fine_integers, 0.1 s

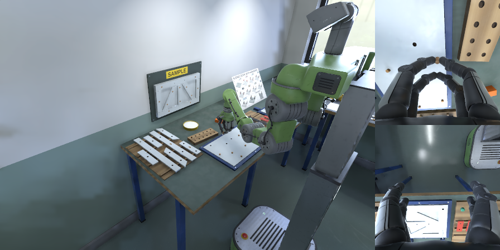R 150 -602 129, 0 0 -100, 0 100 0, 126, tips 18 -74 147, 18 74 147, -18 74 147, -18 -74 147. L 494 -20 71, 1 0 -100, 99 -11 1, 5, tips 18 10 147, 18 -11 147, -18 -7 146, -18 5 146. Base. Camera -185 959 809, 63 -59 -51, -68 -73 0
14968,-60151,12887,-1,-31392,-27,12610,1844,-7384,14667,1842,7368,14672,-1842,7367,14672,-1842,-7366,14673,49415,-2010,7058,23389,20864,161,516,1841,974,14658,1842,-1142,14652,-1842,-705,14577,-1842,516,14595,0,0,0

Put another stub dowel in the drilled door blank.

14953,-60145,12882,-2,-31400,-21,12610,1844,-7381,14669,1842,7362,14674,-1842,7362,14674,-1842,-7362,14675,45896,-5065,5701,23449,20907,9,0,1841,560,14456,1842,-387,14380,-1842,-129,14333,-1842,-46,14330,7,2,3
